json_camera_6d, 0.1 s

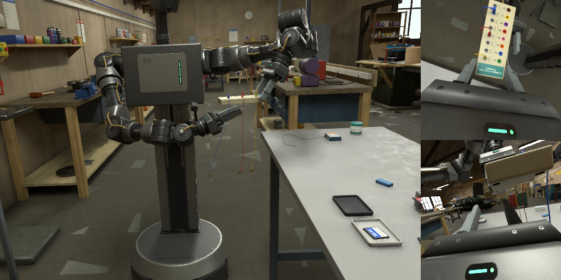R 92 -105 1201, 90 -43 4, 17 26 -95, 50. L 171 -154 1159, -52 84 14, -17 -26 95, 60. Camera 420, -4 -96 -27
{"right": {"position": [0.092, -0.105, 1.201], "rotation": [-0.394, -0.865, -0.310, 0.167, 0.264, -0.950], "gripper": 0.050}, "left": {"position": [0.171, -0.154, 1.159], "rotation": [-0.838, -0.468, -0.281, -0.172, -0.262, 0.950], "gripper": 0.060}}

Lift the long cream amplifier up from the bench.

{"right": {"position": [0.092, -0.105, 1.201], "rotation": [-0.395, -0.865, -0.310, 0.167, 0.264, -0.950], "gripper": 0.050}, "left": {"position": [0.171, -0.155, 1.159], "rotation": [-0.836, -0.472, -0.281, -0.172, -0.261, 0.950], "gripper": 0.045}}
